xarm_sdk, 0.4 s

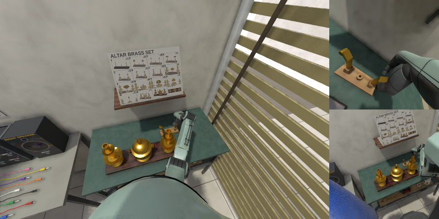R 695 -255 108, 4 1 -100, 100 7 4, 14, tips 19 32 149, 20 79 150, 8 52 89, -13 48 80. Base. Head -12 46. Camera 109 -17 936, 67 -15 -72, -21 -98 0
arm.set_servo_cartesian([695.1, -255.1, 108.0, 177.8, -0.2, 94.2])
arm.set_gripper_position(107)
arm.move_thumb(19.4, 32.1, 148.6)
arm.move_index(20.3, 79.1, 150.2)
arm.move_middle(8.2, 52.2, 89.1)
arm.move_ring(-13.4, 48.4, 79.8)
base.move(0.0, 0.0, 0.0)
head.move(-12.3, 46.4)

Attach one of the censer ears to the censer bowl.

arm.set_servo_cartesian([694.8, -255.2, 102.2, 177.6, -0.1, 94.2])
arm.set_gripper_position(40)
arm.move_thumb(19.4, 38.1, 148.6)
arm.move_index(21.6, 71.2, 150.3)
arm.move_middle(8.2, 52.3, 89.3)
arm.move_ring(-13.4, 48.3, 79.2)
base.move(-0.2, 0.0, 0.0)
